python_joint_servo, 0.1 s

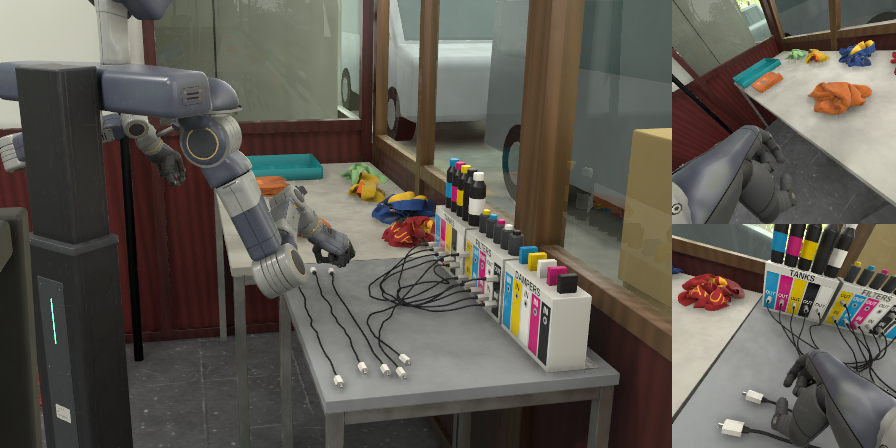R joints 66 28 -93 102 -8 -78 97, 504 -220 43, 31 23 -92, 57 -82 -2, 7, tips 17 32 106, 18 63 108, 6 43 74, -10 40 66, -21 39 59. L joints 79 69 -88 123 44 -75 72, 451 267 195, 11 -23 -97, -91 -42 0, 7, tips 18 -31 106, 18 -63 108, 7 -44 74, -10 -40 66, -21 -40 59. Torso joints 607. Base. Camera -1058 -1282 692, 80 54 -28, 56 -83 0
right.servo_j([1.154, 0.487, -1.620, 1.788, -0.138, -1.364, 1.684])
right.gripper.move(0.007)
right.move_thumb(0.017, 0.032, 0.106)
right.move_index(0.018, 0.063, 0.108)
right.move_middle(0.006, 0.043, 0.074)
right.move_ring(-0.010, 0.040, 0.066)
right.move_little(-0.021, 0.039, 0.059)
left.servo_j([1.381, 1.209, -1.540, 2.151, 0.768, -1.317, 1.261])
left.gripper.move(0.007)
left.move_thumb(0.018, -0.031, 0.106)
left.move_index(0.018, -0.063, 0.108)
left.move_middle(0.007, -0.044, 0.074)
left.move_ring(-0.010, -0.040, 0.066)
left.move_little(-0.021, -0.040, 0.059)
torso.move(0.607)
base.move(0.000, 0.000, 0.000)

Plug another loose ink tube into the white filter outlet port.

right.servo_j([1.189, 0.497, -1.669, 1.774, -0.132, -1.306, 1.640])
right.move_index(0.017, 0.063, 0.108)
right.move_middle(0.006, 0.044, 0.074)
left.move_index(0.018, -0.064, 0.108)
left.move_middle(0.007, -0.044, 0.073)
